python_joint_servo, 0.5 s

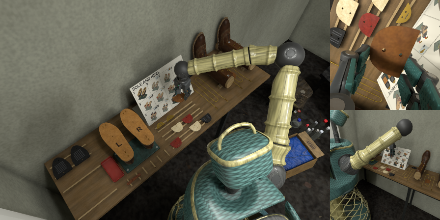R joints 134 29 53 111 -62 -70 -60, 671 -76 219, 6 -7 -100, 83 56 1, 56. Torso joints 613. Base. Camera -57 279 1299, 51 -17 -84, -35 -94 -3
arm.servo_j([2.343, 0.504, 0.917, 1.937, -1.077, -1.221, -1.045])
arm.gripper.move(0.056)
torso.move(0.613)
base.move(0.000, 0.000, 0.000)

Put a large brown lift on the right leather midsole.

arm.servo_j([2.371, 0.338, 0.996, 1.996, -0.995, -1.164, -0.765])
arm.gripper.move(0.047)
